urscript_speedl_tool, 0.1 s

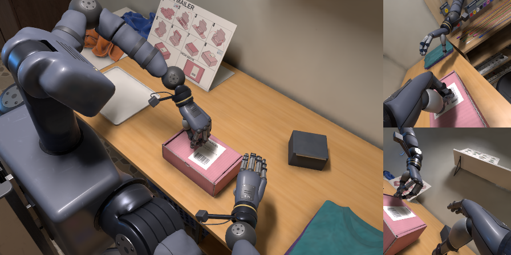R 183 806 569, 18 67 72, 17 -74 65, 96, tips 15 -12 123, 21 105 124, 4 106 126, -13 107 122, -28 104 102. L 40 841 720, 2 99 -11, -73 9 68, 0, tips 12 -47 121, 24 -49 125, 3 -54 126, -12 -51 122, -28 -54 109. Base. Camera 1752, 3 73 68, 100 -4 0

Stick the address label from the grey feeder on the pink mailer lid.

speedl(in_tool([0.000, 0.000, 0.000, 0.00, 0.00, 0.00]), a=5) # right
rq_move(0) # right
set_thumb([0.000, 0.000, 0.000]) # right
set_index([0.000, 0.000, 0.000]) # right
set_middle([0.000, 0.000, 0.000]) # right
set_ring([0.000, 0.000, 0.000]) # right
set_little([0.000, 0.000, 0.000]) # right
speedl(in_tool([-0.032, 0.136, -0.060, 0.00, 0.00, 0.00]), a=5) # left
rq_move(72) # left
set_thumb([0.006, 0.202, -0.016]) # left
set_index([0.002, -0.195, -0.019]) # left
set_middle([0.005, -0.191, -0.017]) # left
set_ring([-0.001, -0.190, -0.015]) # left
set_little([0.008, -0.170, -0.036]) # left
set_base([0.000, 0.000, 0.00])
